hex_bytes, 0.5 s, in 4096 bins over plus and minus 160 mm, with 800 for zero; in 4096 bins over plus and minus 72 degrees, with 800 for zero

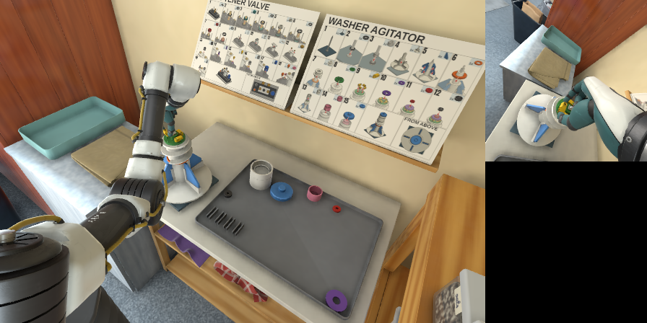R -223 515 687, 0 100 -1, -74 1 67, 13, tips 15 28 124, 15 67 125, 7 44 67, -10 41 60, -22 41 54. Base. Camera 820, 2 68 73, 100 -3 0

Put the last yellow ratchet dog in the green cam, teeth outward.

74096798C7FC8077C7FFF8038397FF8027C67F58018067D37FB8187CD7FA80C7E2800800800
